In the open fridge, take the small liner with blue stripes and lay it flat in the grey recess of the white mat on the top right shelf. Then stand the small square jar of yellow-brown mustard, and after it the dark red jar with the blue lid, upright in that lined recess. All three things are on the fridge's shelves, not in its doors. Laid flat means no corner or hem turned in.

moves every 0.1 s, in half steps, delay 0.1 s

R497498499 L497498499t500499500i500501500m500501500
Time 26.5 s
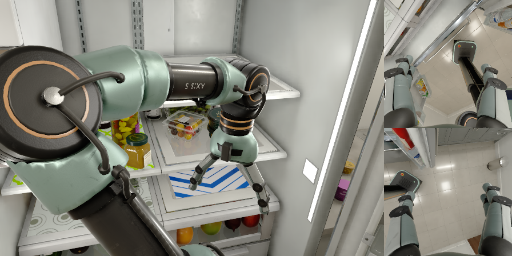C527 R701559260515592537597479512126t500425646i512574647m488574647e661558187 L522599363500600500587500451126t500575645i512426647m488426647e465531308

L499496503504498499500
L499490509511494496500
L497480522523490493500t500497501i500502501m500502501
L497470535536484488500t500493503i500505502m500505502
L497464543545480483500t500496501i500503501m500503501
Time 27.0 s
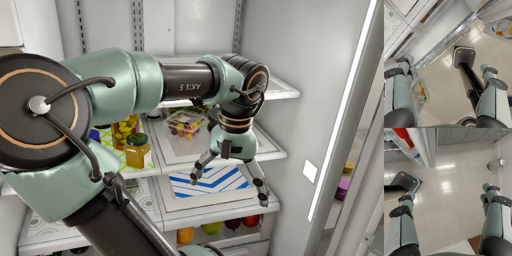C527 R701559260515592537597479512126t500425646i512574647m488574647e661558187 L522596366503599511590502456126t500573646i512428647m488428647e463532306

L497462547549478482500t500488504i500510503m500510503
L495462550549476484500t500501499i500498499m500498499
L495464554550476486500t500494501i500505501m500505501
L494466559551476488500t500504497i500498498m500498498
L491470562553478487500t500501497i500500498m500500498
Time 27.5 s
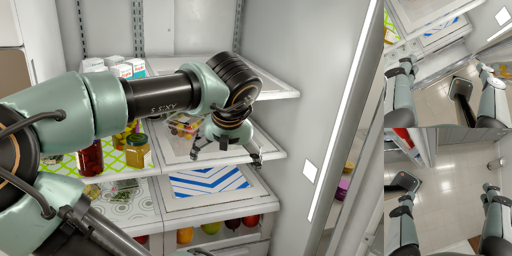C527 R701559260515592537597479512126t500425646i512574647m488574647e661558187 L521586380510584553597503476114t500565648i512433649m488433649e454540301

L486474568553478489500t500501497i500500498m500500498
L484476573554476491500t500497499i500502499m500502499
L480480574551476496500t500496500i500504500m500504500
L482482573550478498500t500496500i500504500m500504500
L484486562543482497500i500501500m500501500
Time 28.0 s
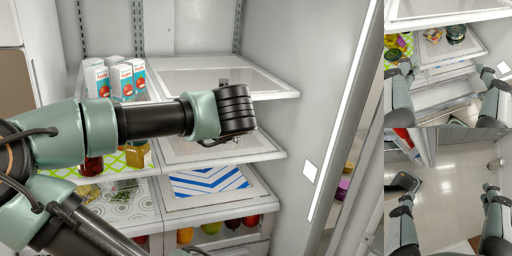C527 R701559260515592537597479512126t500425646i512574647m488574647e661558187 L518579399501552586600502497110t500564646i512436647m488436647e447549310

L487490544531486498500t500493501i500506501m500506501
L490494522516492499500t500499500i500502500m500502500
L494496506509496501500t500494502i500507501m500507501
Lt500483501i500514501m500514501
Lt500497500i500503500m500503500
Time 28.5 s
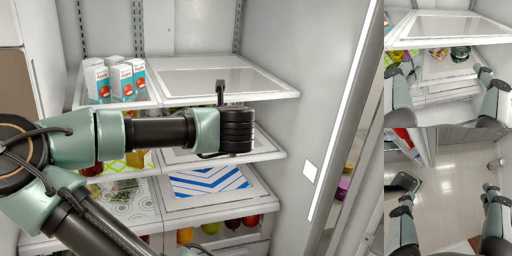C527 R701559261515592537597479512126t500425646i512574647m488574647e661558187 L516577408495534594600500506098t500558647i512442647m488442647e446555321

Lt500507499i500495499m500495499
Lt500512498
hold
hold
L497498499t500501500
hold
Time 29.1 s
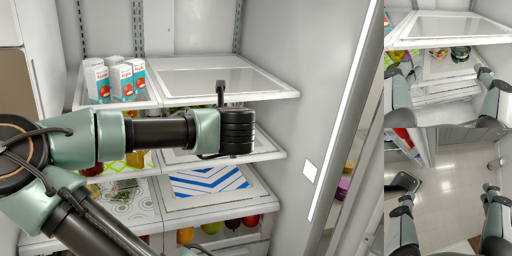C527 R701559261515592537597479512126t500425646i512574647m488574647e661558187 L516577408494534594600500506103t500561645i512440647m488440647e446555321

hold
hold
L497500499
R499504498 L497504499e499510503
R497510499e500512500 L497510499e500514500
R497518499e500520500 L499518498e501518497
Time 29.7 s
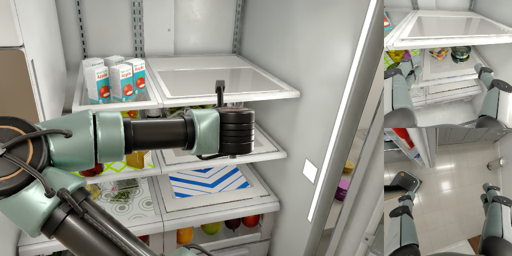C527 R701560260515592537597479512126t500425646i512574647m488574647e661558187 L515578408494534594600500506104t500561646i512440647m488440647e445556322

R499526498e500528500 L499526498e499526498
R499534498e500536500 L499536498e499536498
R499542498e500544500 L497542499e499546503
R497548499e504552499 L497548499e494556508
R497556499e512564498 L497556499e491570518
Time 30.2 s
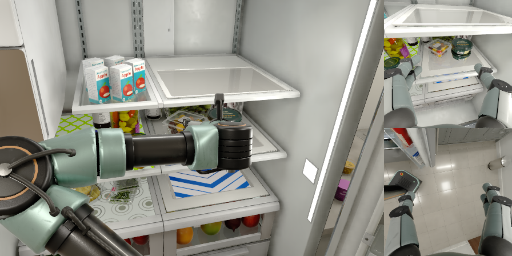C527 R701567260515592537597479512126t500425646i512574647m488574647e662566187 L515586408494534594600500506104t500561646i512440647m488440647e445564322

R497552499e508556499 L497552499e494564515
R498546501e502546499 L497546499e499548503
R499544498e500544500 L497544499e500546500
R499542496e500544500 L499544498e500546500
R497540499e498542501 L499542498e501540497
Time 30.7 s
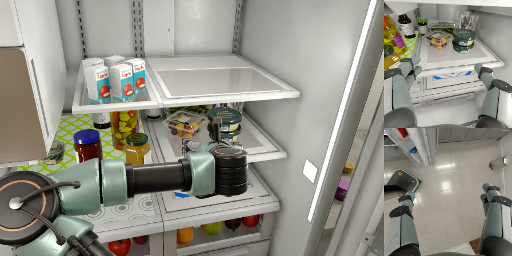C527 R701581261515592537597479512126t500425646i512574647m488574647e663580187 L515599408494534594600500506104t500561646i512440647m488440647e444579325

R497542499e500542500 L497542499e501540497
R499544498e502546499 L497542499e498546501
R499544498e500546500 L499542498e500546500
R497540499e496540501 L499540498e501538496
R497542499e500544500 L497544499e500544500
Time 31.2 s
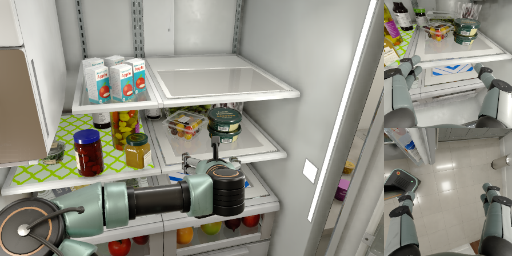C527 R701592260515592537597479512126t500425646i512574647m488574647e663592187 L515610408494534594600500506104t500561646i512440647m488440647e444591325

R499542498e500544500 L497544499e500546500
R499544498e502546499 L499546498e499548503
R497542499e500542500 L497540499e499542498
R497540499e498542501 L497540499e501540496
R497542499e498544501 L497542499e499544498
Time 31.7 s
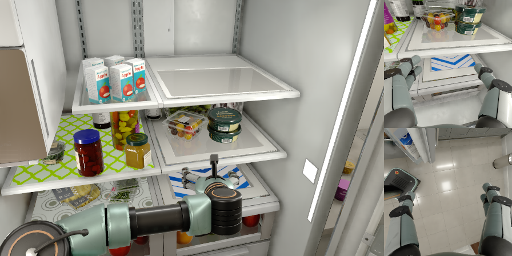C527 R701604260515592537597479512126t500425646i512574647m488574647e663603187 L515622407494534594600500506104t500561646i512440647m488440647e444602325

R499540498e498542501 L499542498e501540497
R499544498e502546499 L499544498e500544500
R499544498e502546499 L500546500e500546500
R498546501e502546499 L500544500e499548503
R498540501e498538501 L497538499e501538496
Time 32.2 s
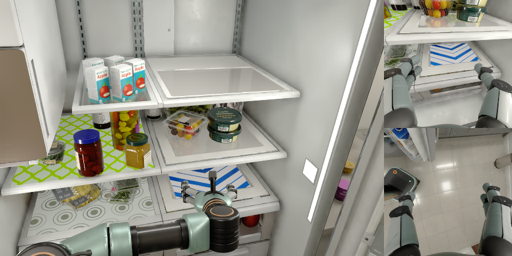C527 R701615260515592537597479512126t500425646i512574647m488574647e663614187 L515633407494534594600500506104t500561646i512440647m488440647e444613324

R497540499e500542500 L497540499e499544498
R499540496e498542501 L497542499e500542500
R499542498e500544500 L499544498e500544500
R500540500e498540501 L499540498e501540497
R497542499e500542500 L499540498e499542498
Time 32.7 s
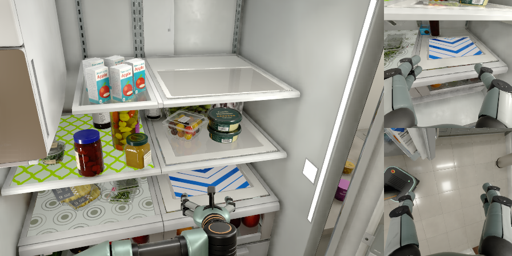C527 R701626260515592537597479512126t500425646i512574647m488574647e663625187 L515644408494534594600500506104t500561646i512440647m488440647e445624324

R497542499e500544500 L497542499e499542498
R499540498e498542501 L497542499e501542497
R499536498e494534500 L498538501e503532491
R497530499e488528502 L500532500e506520481
R497522499e492520501 L499522498e506514485
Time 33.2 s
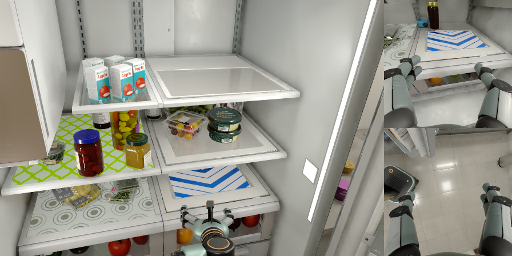C527 R701637260515592537597479512126t500425646i512574647m488574647e662636187 L515655408494534594600500506104t500561646i512440647m488440647e445634323

R499514498e498514501 L499512498e501512496
hold
hold
hold
hold
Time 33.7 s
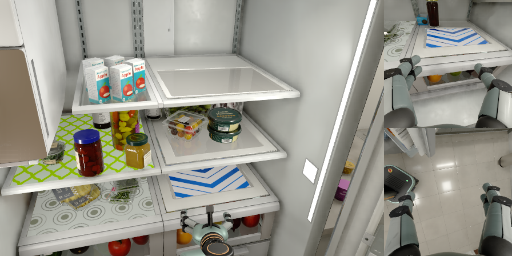C527 R701640260515592537597479512126t500425646i512574647m488574647e661638187 L515658408494534594600500506104t500561646i512440647m488440647e446637322

L497502509
L494502527499502498500
L488502554499504496500
L484504579499504496500
L479506597499504496500
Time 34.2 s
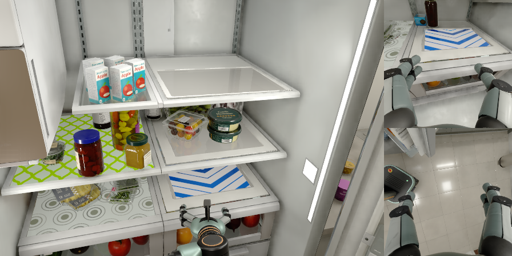C527 R701640260515592537597479512126t500425646i512574647m488574647e661639187 L514659415497535594600498504104t500561646i512440647m488440647e444644327

L481504603501504496500
L483502602500504494500
L482500600501506496500
L486500580
L489504563499504498500
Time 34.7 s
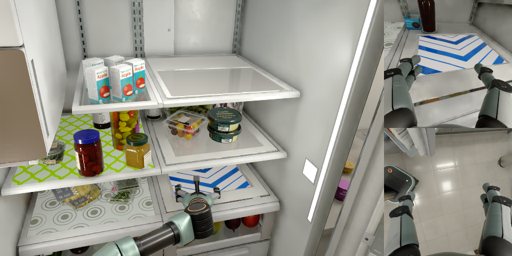C527 R701640260515592537597479512126t500425646i512574647m488574647e661639187 L510660442501535594600495500104t500561646i512440647m488440647e449641334

L492506539499502496500
L493510525497502497500
L495518516
L495518512498500501500
L498516507498504501500
